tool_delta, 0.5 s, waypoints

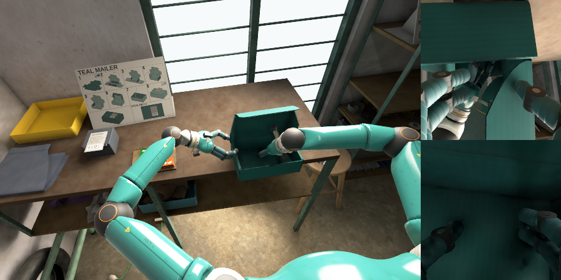R 202 719 602, -9 85 52, 95 -8 29, 59, tips 0 -39 145, 12 38 146, -12 38 147. L 33 630 567, 85 48 22, -18 -13 98, 47, tips 0 34 146, 12 -30 146, -12 -30 146. Base. Camera 1562, -5 72 69, 100 7 0

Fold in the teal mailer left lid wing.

R487501518501497500498t500500501m500495501 L492496513500500502494t500494499i500499501m500500501 B500500500
